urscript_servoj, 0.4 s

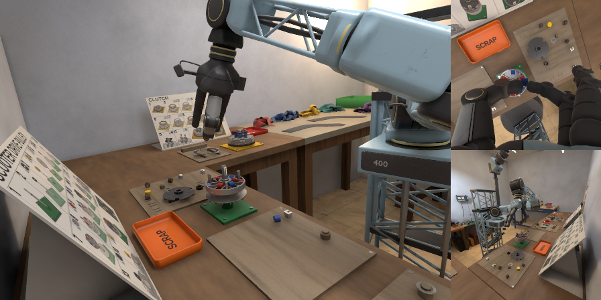R joints -24 83 -117 117 82 96 32, 550 -334 192, 16 -26 -95, -62 -78 11, 5, tips 0 -17 159, 30 97 176, 0 11 160, -30 95 176. Torso joints 389. Base. Camera 950 187 321, -64 -73 -26, -73 67 -9
servoj([-0.4198, 1.4518, -2.0445, 2.0428, 1.4278, 1.6833, 0.5608])
rq_move(246)
set_thumb([0.000, -0.017, 0.159])
set_index([0.030, 0.097, 0.176])
set_middle([0.000, 0.011, 0.160])
set_ring([-0.030, 0.095, 0.176])
set_torso([0.389])
set_base([0.000, 0.000, 0.0000])

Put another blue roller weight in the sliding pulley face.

servoj([-0.4751, 1.5831, -2.0146, 2.1376, 1.5617, 1.6956, 0.5500])
rq_move(255)
set_thumb([0.000, -0.012, 0.155])
set_middle([0.000, 0.003, 0.155])
set_ring([-0.030, 0.094, 0.177])
set_torso([0.390])
set_base([0.000, 0.000, -0.0002])
